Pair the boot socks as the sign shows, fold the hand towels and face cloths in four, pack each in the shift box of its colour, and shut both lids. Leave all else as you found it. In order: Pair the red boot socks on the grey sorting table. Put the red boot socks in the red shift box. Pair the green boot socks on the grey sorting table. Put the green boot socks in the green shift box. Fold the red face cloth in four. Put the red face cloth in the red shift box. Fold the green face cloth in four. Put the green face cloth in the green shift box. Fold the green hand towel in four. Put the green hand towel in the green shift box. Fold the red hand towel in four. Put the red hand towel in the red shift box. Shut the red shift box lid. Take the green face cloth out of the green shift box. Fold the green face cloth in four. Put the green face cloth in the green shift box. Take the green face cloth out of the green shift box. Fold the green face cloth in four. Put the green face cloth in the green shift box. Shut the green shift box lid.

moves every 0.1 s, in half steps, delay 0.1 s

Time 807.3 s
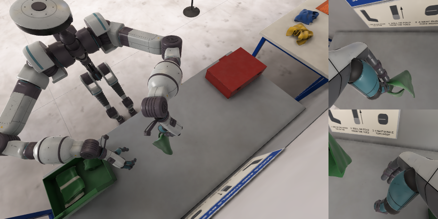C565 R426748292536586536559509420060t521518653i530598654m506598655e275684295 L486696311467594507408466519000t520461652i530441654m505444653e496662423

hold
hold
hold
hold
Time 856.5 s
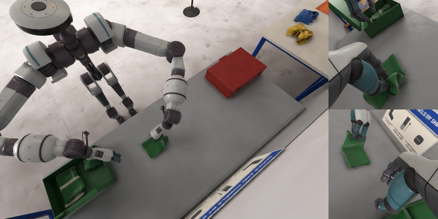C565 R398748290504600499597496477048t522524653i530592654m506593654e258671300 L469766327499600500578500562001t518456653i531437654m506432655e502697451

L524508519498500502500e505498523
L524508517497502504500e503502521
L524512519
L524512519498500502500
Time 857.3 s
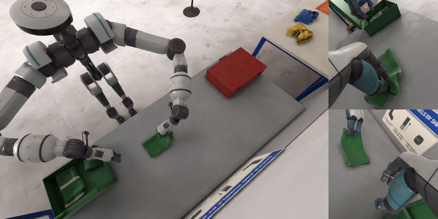C565 R398748290504600499597496477048t522524653i530592654m506593654e258671300 L479771335495600496578506562001t518456653i531437655m506432655e502699459

L511510509
L507508507
Li498521490
L502500500
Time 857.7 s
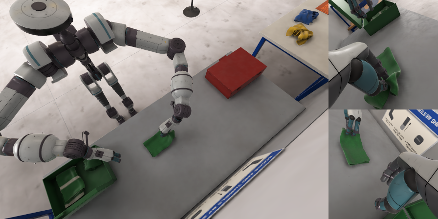C565 R398748290504600499597496477048t522524653i530592654m506593654e258671300 L481773336495600496578507562001t518456653i531437655m506432655e502700461

hold
L500500500
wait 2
L502498502500500502500t507477491i499511494m500505496
L503498504t505499498i500491500m500490499
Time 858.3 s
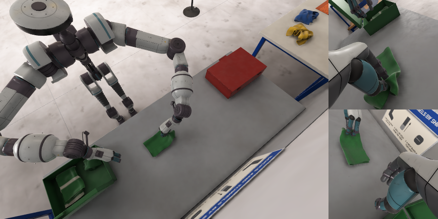C565 R398748290504600499597496477048t522524653i530592654m506593654e258671300 L481772336494600496578508562002t517455653i530436654m506430655e502700461

L505498505t504516500i500479501m500479500
L505498505t504522501i500476501m500481500
L505498505t503523501i500476499m500485500
L505500505t501510500i500489499m500495499
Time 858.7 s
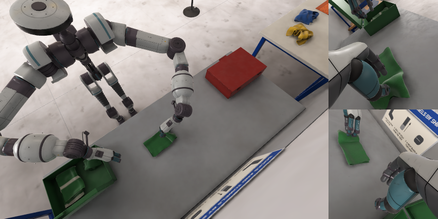C565 R398748290504600499597496477048t522524653i530592654m506593654e258671300 L482772337494600495578508562042t521474653i530412655m506411655e503700462

L506498503t500501500i500497500m500499500
L506498503
L505498505
L505500505i500501500
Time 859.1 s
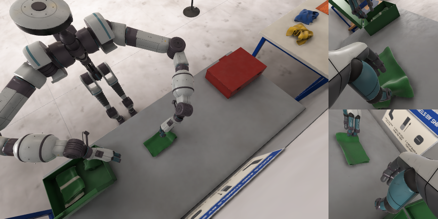C565 R398748290504600499597496477048t522524653i530592654m506593654e258671300 L483772338494600495578508562046t522475653i530409655m506409655e503700463

L505498505
L506498503
L506498503
L503498504
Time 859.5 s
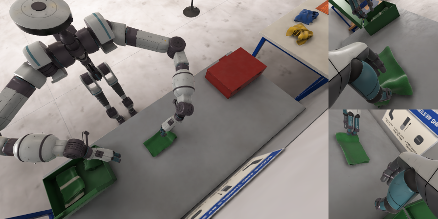C565 R398748290504600499597496477048t522524653i530592654m506593654e258671300 L485771339494600495578508562045t522475653i530409655m506409655e503700464

L503498504
L504500503
L504500503
Le502492500
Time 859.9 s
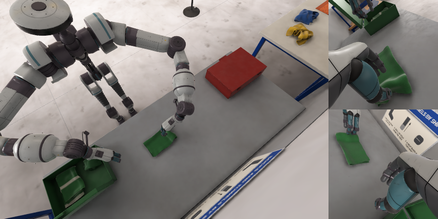C565 R398748290504600499597496477048t522524653i530592654m506593654e258671300 L485771340494600495578508562045t522475653i530409655m506409655e503700464

hold
hold
L508496503500494500500
L517488506500488500500
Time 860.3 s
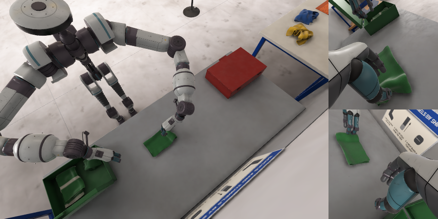C565 R398749290504600499597496477048t522524653i530592654m506593654e258671300 L486771340494600496577508563045t522475653i530409655m506409655e503699465

L527482512500484500500
L530478514500480500500
L532478516500476498500
L534478515500476498500
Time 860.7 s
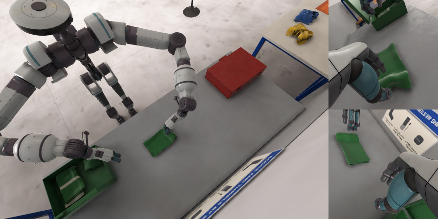C565 R398748290504600499597496477048t522524653i530592654m506593654e258671300 L492766343495600495567507574045t522475653i530409655m506409655e504696471

L530480514500480500500
L527482512500482500500
L521486509500486500500
L515490506500490500500
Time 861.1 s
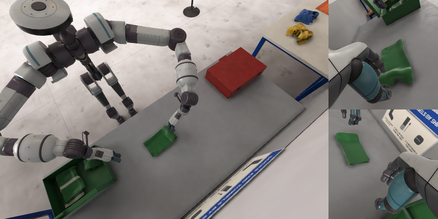C565 R398748290504600499597496477048t522524653i530592654m506593654e258671300 L498763345496600495557507582045t522475653i530409655m506409655e505693477

Le501488506
hold
R500500500
hold
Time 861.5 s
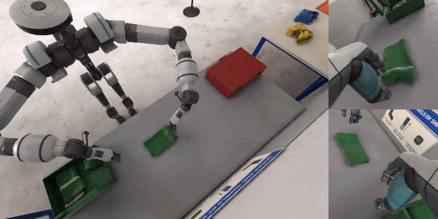C565 R398748290504600499597496477048t522524653i530592654m506593654e259671300 L499762346496600495555507583045t522475653i530409655m506409655e505692478

L500500500
hold
L500498500
hold
hold
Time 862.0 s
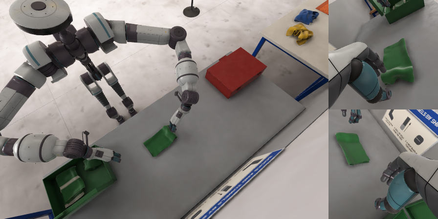C565 R398748290504600499597496477048t522524653i530592654m506593654e258671300 L499762346496600495555507583045t522475653i530409655m506409655e505692478

hold
R515502506500494500500t500503500i500497500m500497500 L502498502
R533506512500486500500i500498500m500499500 L503496504
R550512519500480500500t501513498i500492499m500496499 L507496507
R564516523500474500500t500501500i500498500m500498500 L509496507
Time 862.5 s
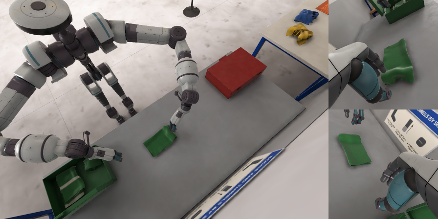C565 R403749292504600500599496484044t522526653i530590654m506591654e265672297 L499761346496600495555507583045t522475653i530409655m506409655e505691478

R567518525500472500500t500506499i500495499m500497500 L509494509
R567518525500472500500t499496501i500502501m500500501e571504481 L509492509
R565520525500472500500e573506483 L509492511
R563522524500472500500e570514487 L511492511
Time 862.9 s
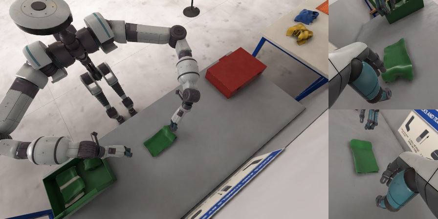C565 R417753297503600500600497504037t522530653i530587654m506589654e280673293 L501760348496600495555507583045t522475653i530409655m506409655e505691480

R563526524500470500500i500501500e572522489 L511492509
R563528524500470500500t500499500e576526492 L511492509498500500500
R563530524500474500500e571530495 L511492511
R561530524500476498500e571532499 L513490512498500502500
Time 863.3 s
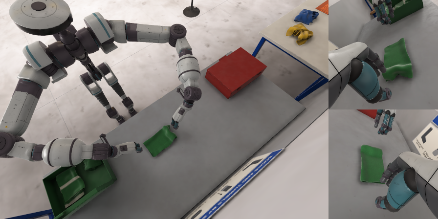C565 R430759303502600501597497526040t521528653i530589655m506589655e297679292 L503758350496600494555507583045t522475653i530409655m506409655e505690483

R557534526500476500500 L513492512
R557536524500476500500 L510494513
R555540523500476500500 L511492511498502502500
R554542521500476500500 L513492512
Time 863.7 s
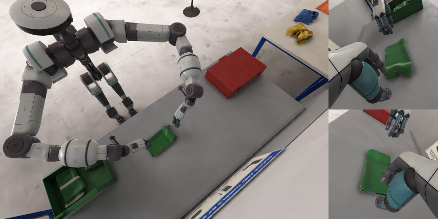C565 R443766308502600502590497543041t521528653i530589655m506589655e312687293 L506756353495600493555508583045t522475653i530409655m506409655e505690485

R550538519498478500500e565532513 L513492512
R542534518498482500500e557524514 L511494511
R530526514500486500500e541520511 L507494509498498502500
R519518509500490500500 L503496504
